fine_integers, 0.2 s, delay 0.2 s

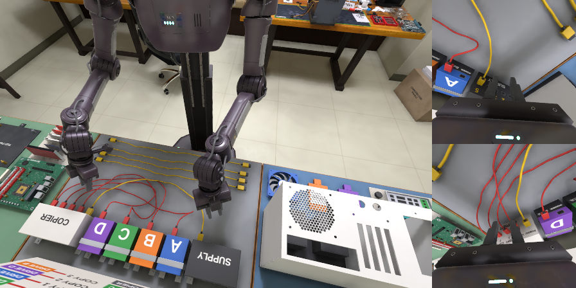R 485 -373 849, 30 -25 -92, 65 76 1, 26. L 582 100 850, 28 9 -96, -30 95 0, 26. Base. Camera 782 101 1540, -58 0 -82, -1 100 1
48535,-37290,84904,9515,25909,-1835,2582,58171,9975,84962,-4370,28116,693,2582,0,0,0

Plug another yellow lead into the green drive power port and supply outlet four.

41233,-39272,84762,15739,23078,-3167,2582,52178,14463,84776,-11255,26306,1704,2582,29,-2,1
